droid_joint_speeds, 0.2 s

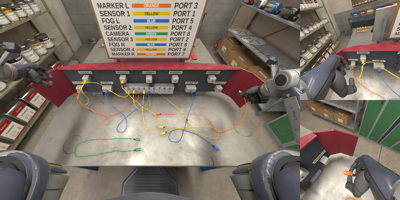R joints 83 68 -65 92 -127 91 -90, 475 -492 997, 37 39 -84, 14 -92 -37, 2, tips 16 34 106, 18 57 108, 7 45 63, -10 43 55, -22 42 50. L joints 84 73 -53 97 -109 85 -142, 473 446 1104, 19 -32 -93, -87 -50 0, 15, tips 18 -26 106, 17 -69 107, 6 -44 74, -10 -41 66, -22 -40 59. Torso joints 581. Base. Head 0 52. Camera 108 0 1435, 61 0 -79, 0 -100 0

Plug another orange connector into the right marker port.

[-0.28, -0.27, -0.26, -0.51, -0.23, -0.16, 0.49, 1.00, 0.000, 0.000, 0.000, 0.000, 0.000, 0.000, 0.000, 0.000, 0.000, 0.000, 0.000, 0.000, 0.000, 0.000, 0.000, 0.00, 0.00, 0.00, 0.00, 0.00, 0.00, 0.00, 0.84, 0.000, 0.000, 0.000, 0.000, 0.000, 0.000, 0.000, 0.000, 0.000, 0.000, 0.000, 0.000, 0.000, 0.000, 0.000, 0.000, 0.000, 0.000, 0.00, 0.00, 0.00]
